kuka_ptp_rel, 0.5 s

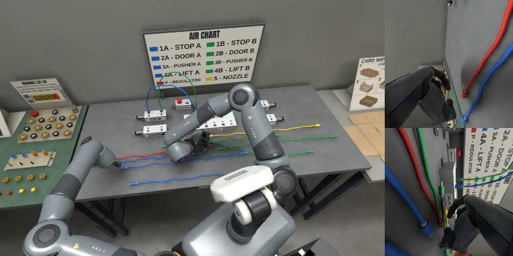R joints 121 43 -124 106 -95 106 -86, 445 -229 27, -36 -68 -64, 80 -58 17, 10, tips 17 27 108, 26 65 109, 6 44 74, -13 41 66. L joints 96 66 -97 88 -138 51 -152, 730 278 48, 40 65 -65, -89 44 -11, 10, tips 17 -28 108, 26 -65 109, 6 -44 75, -13 -40 66. Torso joints 517. Base. Camera 6 163 854, 53 -36 -77, -59 -81 -3

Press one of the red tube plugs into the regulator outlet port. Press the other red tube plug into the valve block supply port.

R: PTP_REL {A1 -1.19, A2 -2.41, A3 0.24, A4 1.53, A5 -0.04, A6 0.76, A7 5.42}
L: PTP_REL {A1 -1.70, A2 -1.18, A3 -0.31, A4 -0.50, A5 -2.30, A6 -0.42, A7 2.25}
L: GRIP(9.6)
